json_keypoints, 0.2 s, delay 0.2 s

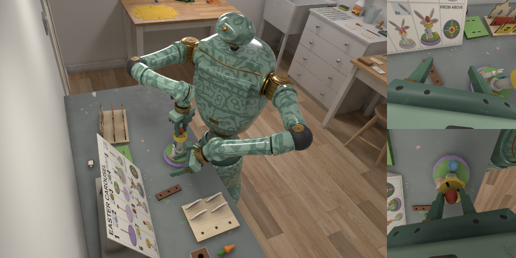R 412 -27 170, -1 0 -100, -99 16 1, 34. L 555 58 126, 38 -66 -65, -87 -50 0, 78. Base. Camera 1162 489 1023, -63 -38 -68, -59 80 10
{"right": {"points": [413.1, -26.7, 289.7, 438.7, -31.2, 169.5, 385.9, -22.4, 169.8]}, "left": {"points": [510.2, 137.1, 203.6, 513.0, 33.3, 126.2, 597.9, 81.7, 125.9]}, "base": [0.0, 0.0, 0.000]}

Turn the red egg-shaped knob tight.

{"right": {"points": [413.4, -26.5, 290.6, 433.7, -10.1, 170.4, 392.1, -44.0, 170.7]}, "base": [-0.1, -0.1, 0.000]}
